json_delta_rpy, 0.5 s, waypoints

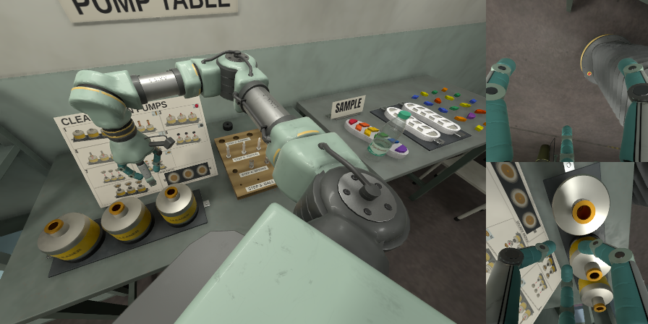R 482 -129 162, 0 1 -100, -27 96 0, 37, tips 0 -26 147, 23 13 146, -23 13 147. L 301 384 188, 0 0 -100, 33 -95 0, 142, tips 0 82 147, 71 -41 147, -71 -41 147. Base. Head -50 48. Camera 76 -59 567, 43 -52 -74, -77 -64 0

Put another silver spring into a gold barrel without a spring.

{"right": {"position": {"x": -76.3, "y": -199.2, "z": -29.1}, "rotation": {"roll": -0.2, "pitch": 0.3, "yaw": 0.0}, "thumb": {"thumb_x": 0.0, "thumb_y": 0.0, "thumb_z": 0.1}, "index": {"index_x": -0.5, "index_y": -0.2, "index_z": -0.3}, "middle": {"middle_x": -0.1, "middle_y": 0.2, "middle_z": 0.0}}, "left": {"position": {"x": -0.1, "y": -0.3, "z": 0.1}, "rotation": {"roll": 0.1, "pitch": 0.0, "yaw": 0.0}}, "base": {"forward": 0.1, "left": 0.0, "turn_left": 0.0}}
